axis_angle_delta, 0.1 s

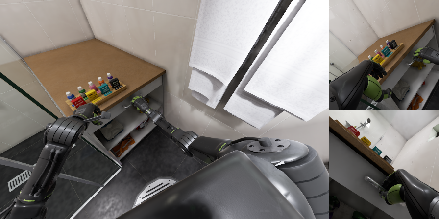R 682 -58 733, 83 36 -43, 38 20 90, 0, tips 16 40 124, 22 54 124, 4 52 125, -12 56 121, -28 55 110. L 506 121 881, 31 -8 -95, -95 0 -31, 41, tips 15 -19 124, 21 -75 126, 4 -75 126, -12 -76 122, -27 -77 109. Base. Head -25 50. Camera 94 -31 1309, 58 -27 -77, -42 -91 0

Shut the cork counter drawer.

right position: -0.3 -0.2 0.0; rotation: 0.98 0.16 0.10 0.4; thumb: 0.0 -0.2 0.0; index: 0.1 0.2 0.0; middle: 0.0 0.2 0.0; ring: 0.0 0.2 0.0; little: 0.0 0.2 0.0
left position: 0.0 0.0 0.0; rotation: 0.78 -0.62 -0.09 0.1; gripper: 4.1; thumb: 0.0 0.0 0.1; index: 0.0 0.0 0.0; middle: 0.0 0.0 0.0; ring: 0.0 0.0 0.0; little: 0.0 0.0 0.0
head: -0.2 0.0
